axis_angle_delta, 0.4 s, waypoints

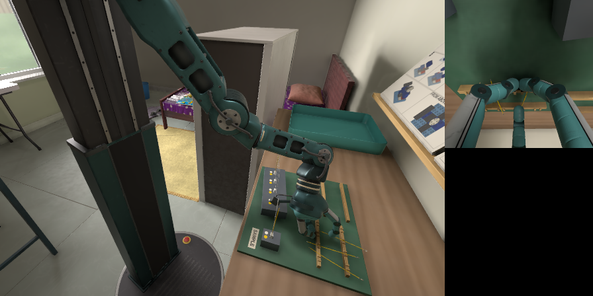R 497 196 28, 35 9 -93, 23 96 18, 27, tips 0 -9 153, 7 4 152, -41 24 153. Base. Camera 485 -271 572, -47 68 -55, 82 58 2

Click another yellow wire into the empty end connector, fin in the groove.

position: 1.8 0.6 3.1; rotation: -0.33 -0.05 0.94 10.6; gripper: 2.5; thumb: 0.0 0.0 0.0; index: 0.0 -0.1 0.0; middle: 0.0 0.0 0.0
base: 0.0 0.0 0.0
